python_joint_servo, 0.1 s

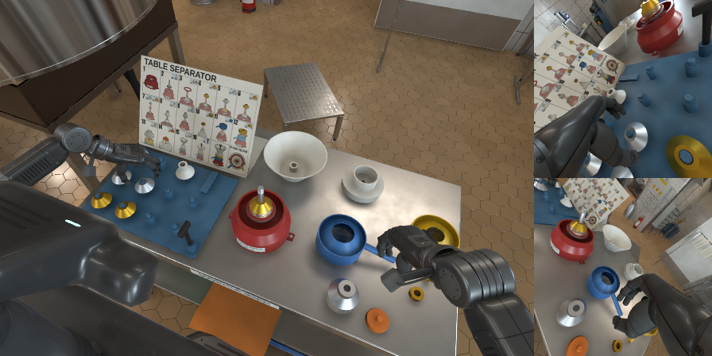R joints 105 89 -96 124 89 -57 6, 397 -328 195, 1 0 -100, 86 50 1, 26, tips 15 26 124, 24 67 125, 7 67 125, -10 41 66, -21 40 59. L joints 20 67 -17 98 88 -62 -35, 449 380 58, 0 0 -100, -71 70 0, 69, tips 15 -5 125, 24 -89 125, 6 -89 126, -9 -40 66, -22 -39 60. Torso joints 257. Base. Camera 62 -188 810, 56 23 -79, 39 -92 1
right.servo_j([1.834, 1.557, -1.683, 2.168, 1.553, -0.987, 0.099])
right.gripper.move(0.026)
right.move_thumb(0.015, 0.026, 0.124)
right.move_index(0.024, 0.067, 0.125)
right.move_middle(0.007, 0.067, 0.125)
right.move_ring(-0.010, 0.041, 0.066)
right.move_little(-0.021, 0.040, 0.059)
left.servo_j([0.357, 1.161, -0.299, 1.716, 1.533, -1.083, -0.605])
left.gripper.move(0.069)
left.move_thumb(0.015, -0.005, 0.125)
left.move_index(0.024, -0.089, 0.125)
left.move_middle(0.006, -0.089, 0.126)
left.move_ring(-0.009, -0.040, 0.066)
left.move_little(-0.022, -0.039, 0.060)
torso.move(0.257)
base.move(0.000, 0.000, 0.000)

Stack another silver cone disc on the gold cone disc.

right.move_thumb(0.014, 0.027, 0.124)
right.move_index(0.025, 0.068, 0.125)
right.move_ring(-0.010, 0.041, 0.065)
left.servo_j([0.330, 1.143, -0.306, 1.694, 1.522, -1.054, -0.633])
left.move_thumb(0.015, -0.006, 0.124)
